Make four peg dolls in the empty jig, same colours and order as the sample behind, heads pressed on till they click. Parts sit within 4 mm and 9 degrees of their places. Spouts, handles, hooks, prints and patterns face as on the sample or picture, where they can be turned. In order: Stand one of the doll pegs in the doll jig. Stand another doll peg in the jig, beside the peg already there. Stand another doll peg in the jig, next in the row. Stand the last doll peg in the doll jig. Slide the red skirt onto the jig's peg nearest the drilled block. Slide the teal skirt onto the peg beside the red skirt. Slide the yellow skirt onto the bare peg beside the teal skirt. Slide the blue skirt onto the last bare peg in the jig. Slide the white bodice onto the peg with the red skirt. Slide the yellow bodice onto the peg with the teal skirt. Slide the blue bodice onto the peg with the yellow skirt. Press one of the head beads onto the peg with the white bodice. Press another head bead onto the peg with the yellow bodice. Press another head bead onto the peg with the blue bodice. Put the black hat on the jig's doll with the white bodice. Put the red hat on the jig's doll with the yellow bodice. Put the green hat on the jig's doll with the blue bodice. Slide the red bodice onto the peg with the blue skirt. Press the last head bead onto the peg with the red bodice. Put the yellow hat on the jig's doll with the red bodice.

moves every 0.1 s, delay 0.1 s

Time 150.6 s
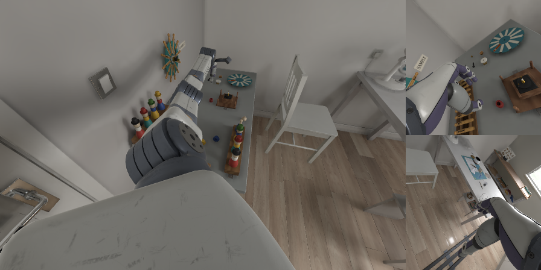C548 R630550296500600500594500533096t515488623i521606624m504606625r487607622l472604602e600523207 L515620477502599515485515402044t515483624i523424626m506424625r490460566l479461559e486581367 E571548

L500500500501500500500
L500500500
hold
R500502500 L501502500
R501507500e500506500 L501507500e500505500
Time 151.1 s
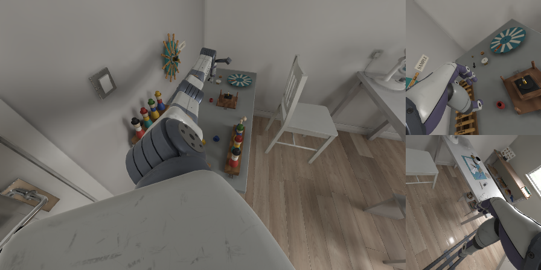C548 R630550296500600500594500533096t515488623i521606624m504606625r487607622l472604602e600523207 L515620478502599516485516402044t515483624i523424626m506424625r490460566l479461559e487581368 E571548

R500514500e500514500 L500514500e500513500
R500522500e500522500 L500522500e500520500
R500528500e501526499 L500528500e501524500
R501528500e501525499 L500528500e501524500
R500525500e500523499 L500524500e500522500
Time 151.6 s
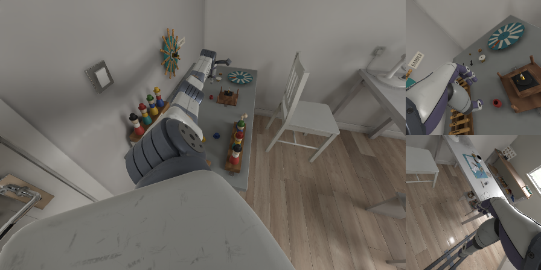C548 R630552296500600500594500533096t515488623i521606624m504606625r487607622l472604602e600523206 L516622478502599516485516402044t515483624i523424626m506424625r490460566l479461559e487580367 E571548

R500522500e500522500 L500521500e500521500
R499521500e500521500 L500521500e500521500
R500520500e499521500 L500520500e500521500
R500521500e499521500 L500522500e500522500
R500521500e500522500 L500521500e500522500
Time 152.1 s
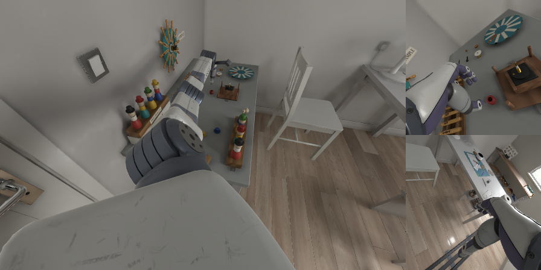C548 R630552296500600500594500533096t515488623i521606624m504606625r487607622l472604602e600524206 L516622478502599516485516402044t515483624i523424626m506424625r490460566l479461559e487581367 E571548

R500521500e500522500 L500521500e500521500
R500521500e500521500 L500521500e500521500
R500521500e499521500 L500521500e500521500
R500519500e499520500 L500519500e499521500
R500513500e498516501 L500513500e499518501
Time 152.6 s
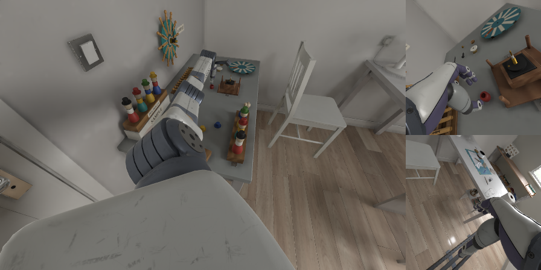C548 R630552296500600500594500533096t515488623i521606624m504606625r487607622l472604602e600523206 L516622478502599516485516402044t515483624i523424626m506424625r490460566l479461559e487580367 E571548

hold
hold
hold
hold
hold
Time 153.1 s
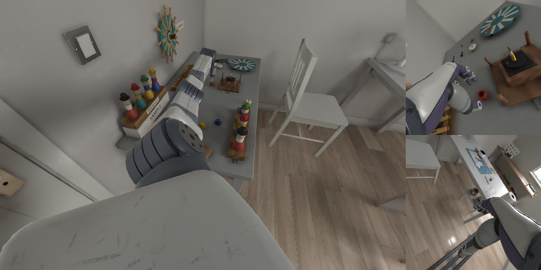C548 R630550296500600500594500533096t515488623i521606624m504606625r487607622l472604602e600524207 L516620478502599516485516402044t515483624i523424626m506424625r490460566l479461559e487581368 E571548

L500509500t500496500i500504500m500504500
L500517499t500495500i500506500m500505500
L500521499t500495500i500506500m500505500
L500519499t500496500i500506500m500505500
L500514500t500496500i500506500m500505500
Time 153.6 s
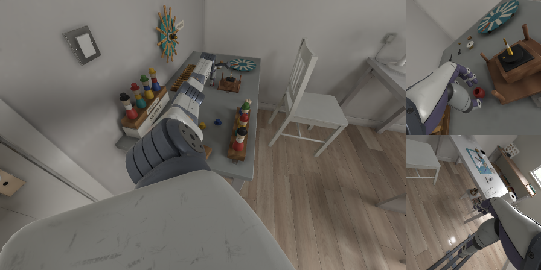C548 R630550296500600500594500533096t515488623i521606624m504606625r487607622l472604602e600524206 L515626477502599516486516402033t515478624i523430626m506429625r490460566l479461559e487582367 E571548

L500509500t500496500i500506500m500505500
L500504500t500496500i500506500m501505500
Lt500496500i500506500m501505500
Lt500495500i500507500m500505500
Lt501497499i500503499m500502499
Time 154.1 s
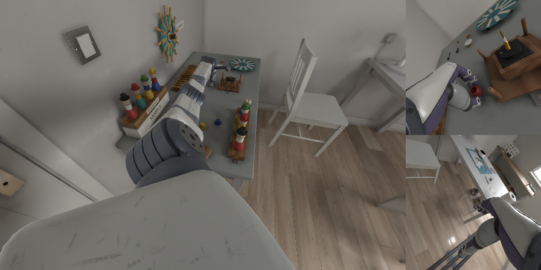C548 R630550296500600500594500533096t515488623i521606624m504606625r487607622l472604602e600524207 L516629477502599516485516402021t515474625i524438626m507436626r490460566l479461559e488583367 E571548

Lt501490497i499505498m499504498r500500498l500500499
Lt502483495i499507497m500506497r500500497l500500497
L500497500500502500500t502481495i499508497m500507497
L500492500500506500500i498509497m500508497r500500497l501499497
L500484499500511500500r500500497
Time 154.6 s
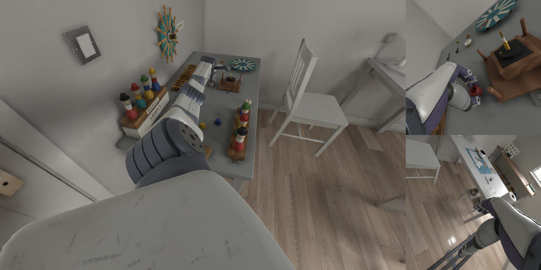C548 R630550296500600500594500533096t515488623i521606624m504606625r487607622l472604602e600524206 L516628477502599516484516403019t515472624i524439626m507437625r490460563l479461557e488583367 E571548

L501477496500515500500i498510497l501499498
L504470490500518500500r500500497l500500498
L507465482500519500500
L512464472500519500500r500499497l500500498
L516465463499518500500
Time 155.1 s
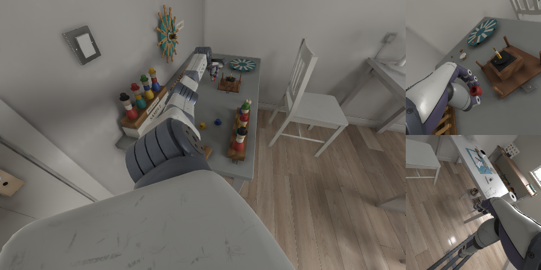C548 R630550296500600500594500533096t515488623i521606624m504606625r487607622l472604602e600524206 L518614471506599515457516411019t515472624i524439626m506437625r491460559l479460553e479583366 E571548

L520469456499518500500
L522473452499519499500r499499498l500499499
L523478449499519499500
L523482448499519499500
L524486447499518500500
